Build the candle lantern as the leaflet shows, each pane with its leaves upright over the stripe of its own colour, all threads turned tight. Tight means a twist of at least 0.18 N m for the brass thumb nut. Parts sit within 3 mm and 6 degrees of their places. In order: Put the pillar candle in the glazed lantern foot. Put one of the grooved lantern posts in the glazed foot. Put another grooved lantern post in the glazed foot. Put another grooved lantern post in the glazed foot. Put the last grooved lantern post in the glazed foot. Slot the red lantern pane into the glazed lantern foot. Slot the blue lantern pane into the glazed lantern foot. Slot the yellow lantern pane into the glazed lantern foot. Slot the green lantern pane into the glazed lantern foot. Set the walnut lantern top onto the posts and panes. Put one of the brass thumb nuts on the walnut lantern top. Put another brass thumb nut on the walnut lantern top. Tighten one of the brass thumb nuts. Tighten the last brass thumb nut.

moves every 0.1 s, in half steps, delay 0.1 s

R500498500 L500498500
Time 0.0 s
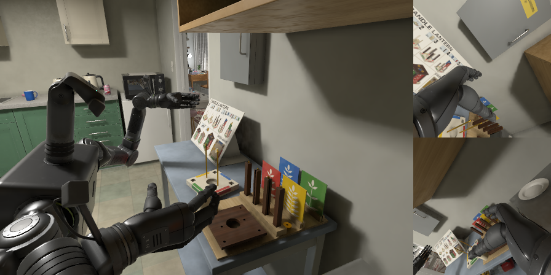C520 R488557346511506599599502489096t515488623i521606624m504606625r487607622l472604602e401583256 L479543499572499431431498428096t515512623i521394624m504394625r487393622l472396602e396616519

R500496500 L499494498
R497488499e496484497 L497486499e496488500
R496476497e492468498 L496476500e489476497
R495466498501500497500e493452495 L495466498e485466494
R496458500e494442494 L496458497501500497500e487458493
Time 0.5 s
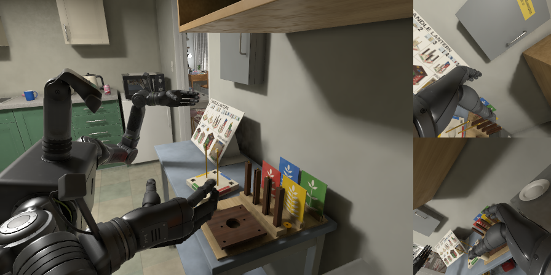C520 R488554346511506599599502489096t515488623i521606624m504606625r487607622l472604602e400580256 L479539499572499431431498428096t515512623i521394624m504394625r487393622l472396602e395613519

R497452499e496436493 L497452499e488450495
R499444498e501434493 L498444501e490442499
R500446500e501438493 L500446500e490442499
R500452500e501442493 L500452500e491448496
R502458499e499444494 L503458501e492454493
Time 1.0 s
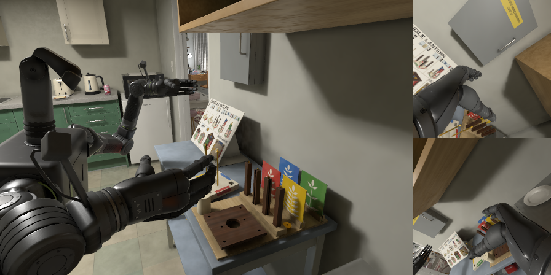C520 R487541346511505599599501489096t515488623i521606624m504606625r487607622l472604602e400564254 L478526499572498431431499428096t515512623i521394624m504394625r487393622l472396602e392600518

R502458499e499442494 L500456500e493454492
R503456501e500440496 L502456499e494452494
R502458499e500446496 L503460501e494456494
R502456499e500448496 L503458501e495454496
R503458501e500448496 L503458501e495454496
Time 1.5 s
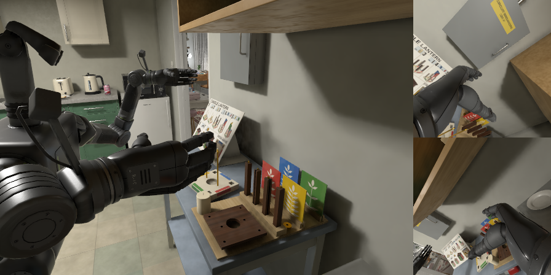C520 R487530346511505599599501489096t515488623i521606624m504606625r487607622l472604602e400550253 L478516499572498431431499428096t515512623i521394624m504394625r487393622l472396602e390588516

R501460502e503450496 L503458501e495454496
R503460501e501452497 L503462501e494456494
R503460501e501450497 L503460501e494456494
R503456501e501448497 L503458501e495454496
R502458499e499450498 L503458501e495456496
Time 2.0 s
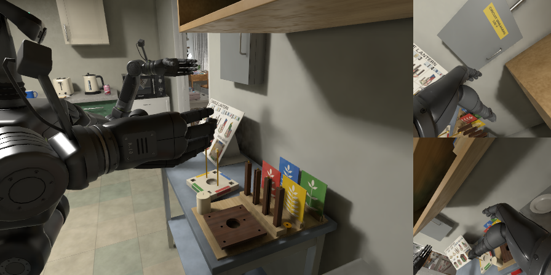C520 R487520346511505599599501489096t515488623i521606624m504606625r487607622l472604602e400537252 L478505499572498431431499428096t515512623i521394624m504394625r487393622l472396602e389577515

R502458499e501450497 L503458501499500503500e498454497
R503458501e501448497 L503458501e498452497
R503456501e502448499 L503458501e496454497
R503458501e502450499 L503460501e496456497
R503456501499500503500e502452499 L503456501e498456497
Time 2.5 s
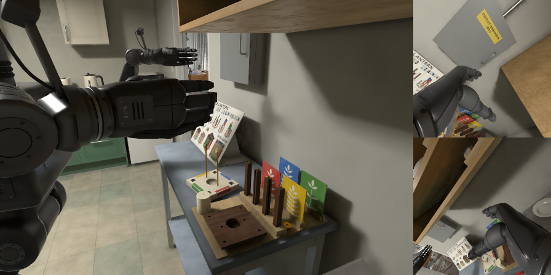C520 R487510346511505599599501489096t515488623i521606624m504606625r487607622l472604602e400524251 L478495499572499431431498428096t515512623i521394624m504394625r487393622l472396602e388565514

R503456501e502450499 L503456501e498454497
R504456500e502450499 L504458503e496454497
R504454500e500448500 L504456503e497452499
R503456501e500450500 L503456501e500454500
R501462502e500456500 L503462501e499460498
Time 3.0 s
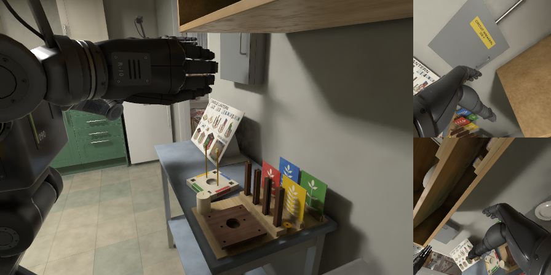C520 R488498346511506599599502489096t515488623i521606624m504606625r487607622l472604602e401512251 L479484499572499431431498428096t515512623i521394624m504394625r487393622l472396602e387553514

R503472501e497458499 L503470501e495466496
R503480501e497466499 L503480501e495476496
L502490499
hold
R500498500
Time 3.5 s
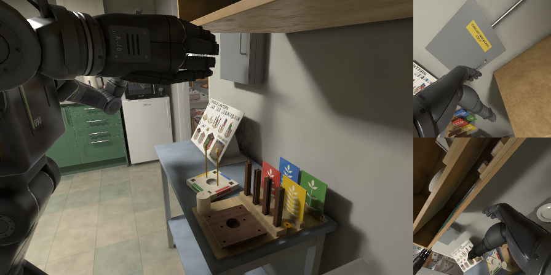C520 R488492346511506599599502489096t515488623i521606624m504606625r487607622l472604602e401502251 L479478499572499431431498428096t515512623i521394624m504394625r487393622l472396602e386546513

hold
hold
hold
R499498498
R498498497 B501501501
R498498492 B502502502
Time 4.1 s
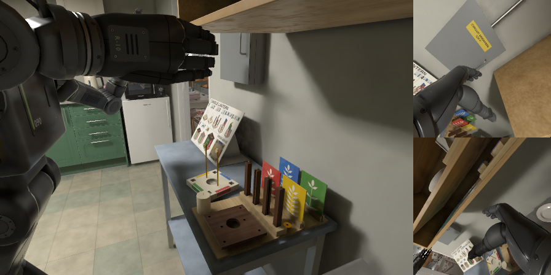C520 R488492346511506599599502489096t515488623i521606624m504606625r487607622l472604602e400503251 L479478499572499431431498428096t515512623i521394624m504394625r487393622l472396602e387546513

R496498489500502500500 B503503502
R494498485 L502500503 B503504503
R492498482500502500500 B504505505
R490498478500502500500 B506507506
R487498473 B507508506
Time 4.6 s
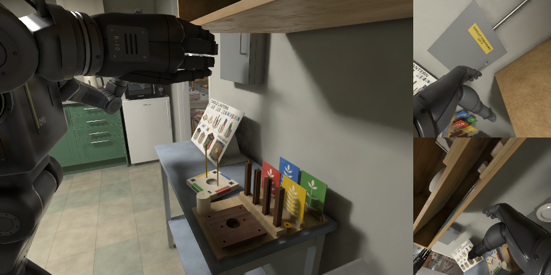C520 R488492346511506599599502489096t515488623i521606624m504606625r487607622l472604602e399505253 L479478502573499432432498427096t515512623i521394624m504394625r487393622l472396602e386546515

R487500473500502500500 B507508506
R487498468500504500500 B508509507
R484498463500504500500 B509510508
R480498461500504500500 B509510509
R479500459500504500500 B509511510
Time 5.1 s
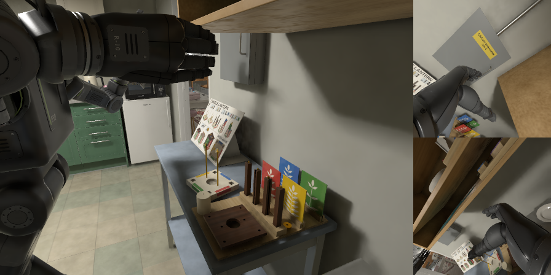C520 R488492346511505599599502489096t515488623i521606624m504606625r487607622l472604602e396511260 L478478512575499434434498425096t515512623i521394624m504394625r487393622l472396602e386546521

R480500456498504501500 B510512510
R480498456498504501500 B510512510
R480498456500504500500 B511512510
R479498454500504500500 B511512510
R480500452500504500500 B511512510
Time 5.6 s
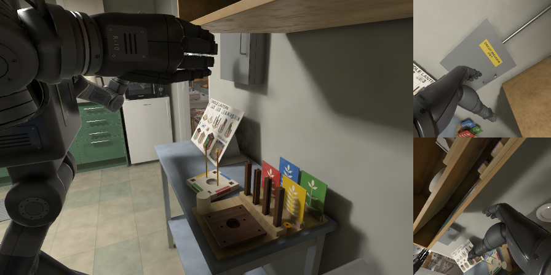C520 R488492346511506599599502489096t515488623i521606624m504606625r487607622l472604602e393519270 L477478523578499437437498422096t515512623i521394624m504394625r487393622l472396602e384546529

R481500453500504500500 B510512510
R479498454500504500500 B510513510
R479498454500504500500 B511512510
R478498457500504500500 B511512510
R484500459500504500500 B510511510
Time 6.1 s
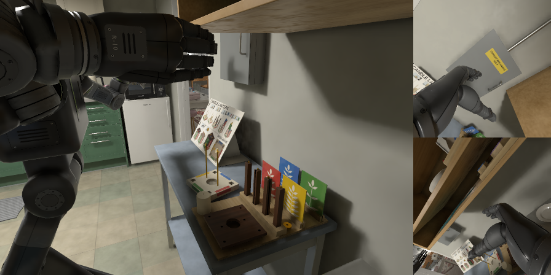C520 R488492346511505599599502489096t515488623i521606624m504606625r487607622l472604602e391526282 L475478535580499440440498420096t515512623i521394624m504394625r487393622l472396602e382546537

R485500460 B509511509
R483498461500502500500 B508510508
R484498463500504500500 B508509508
R486498467 B507508507
R489500472498502501500 B507508506
